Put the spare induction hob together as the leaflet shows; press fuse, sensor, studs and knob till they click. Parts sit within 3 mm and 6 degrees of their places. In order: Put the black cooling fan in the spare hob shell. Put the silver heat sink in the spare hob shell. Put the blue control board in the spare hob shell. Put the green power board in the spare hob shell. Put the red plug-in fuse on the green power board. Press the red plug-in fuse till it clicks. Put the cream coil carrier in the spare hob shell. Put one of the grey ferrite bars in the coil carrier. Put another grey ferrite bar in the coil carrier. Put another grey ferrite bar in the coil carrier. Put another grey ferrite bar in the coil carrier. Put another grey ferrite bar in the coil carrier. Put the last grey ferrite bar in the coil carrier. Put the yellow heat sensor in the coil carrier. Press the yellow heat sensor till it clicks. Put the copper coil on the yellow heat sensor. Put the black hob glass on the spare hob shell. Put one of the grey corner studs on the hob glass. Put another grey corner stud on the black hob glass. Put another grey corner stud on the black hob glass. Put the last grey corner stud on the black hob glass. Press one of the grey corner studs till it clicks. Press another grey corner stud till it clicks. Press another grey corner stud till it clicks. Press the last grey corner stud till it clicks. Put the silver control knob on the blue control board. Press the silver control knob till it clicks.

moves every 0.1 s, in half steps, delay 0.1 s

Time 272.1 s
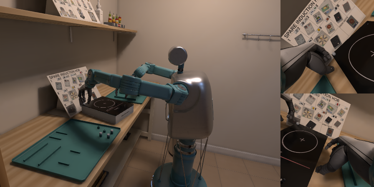C519 R471607548482594471418502557044t518501624i524584625m505534576e525565616 L420605500500600500586500448028t515475625i524432625m506431626e494556437

L566494394
L566496394
L567500393
L567504393
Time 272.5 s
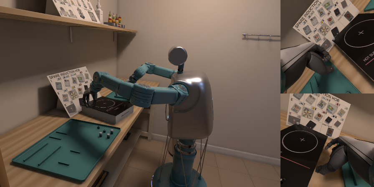C519 R471607548482594471418502557044t518501624i524584625m505534576e525565616 L433604480500600501586501448028t515475625i524432625m506431626e505560421

L566512394
L564520394
L561536399
L554548412
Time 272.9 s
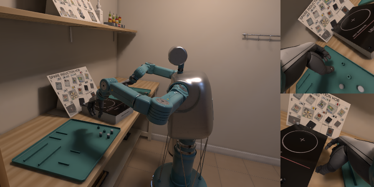C519 R471607548482594471418502557044t518501624i524584625m505534576e525565616 L448608455500600501585501448028t515475625i524432625m506431626e528574403

L538552440e557544482
L520550469e533530492
L507536487
L503520495
